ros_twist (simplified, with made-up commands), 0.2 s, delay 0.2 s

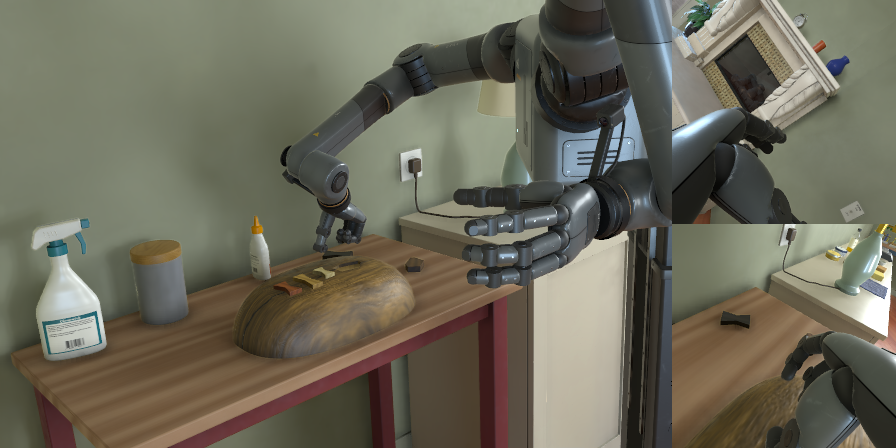R 483 -292 119, 29 -13 -95, -55 -84 -6, 31, tips 17 14 109, 27 79 111, 6 44 75, -13 40 67. L 236 510 421, 100 5 3, 5 -100 7, 96, tips 17 13 122, 29 -106 123, 6 -107 125, -18 -107 121. Base. Camera 272 1251 649, 12 -95 -29, -99 -11 -7

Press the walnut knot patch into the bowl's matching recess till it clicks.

right_twist: {linear: {x: -0.030, y: -0.105, z: -0.001}, angular: {x: -0.02, y: 0.07, z: 0.68}}
right_gripper: {position: 0.031}
right_thumb: {thumb_x: 0.000, thumb_y: 0.000, thumb_z: 0.000}
right_index: {index_x: 0.000, index_y: 0.000, index_z: 0.000}
right_middle: {middle_x: 0.000, middle_y: 0.000, middle_z: 0.000}
right_ring: {ring_x: 0.000, ring_y: 0.000, ring_z: 0.000}
left_twist: {linear: {x: 0.000, y: 0.000, z: 0.000}, angular: {x: 0.00, y: 0.00, z: 0.00}}
left_gripper: {position: 0.096}
left_thumb: {thumb_x: 0.000, thumb_y: 0.000, thumb_z: 0.000}
left_index: {index_x: 0.000, index_y: 0.000, index_z: 0.000}
left_middle: {middle_x: 0.000, middle_y: 0.000, middle_z: 0.000}
left_ring: {ring_x: 0.000, ring_y: 0.000, ring_z: 0.000}
cmd_vel: {linear: {x: 0.000, y: 0.000}, angular: {z: 0.00}}
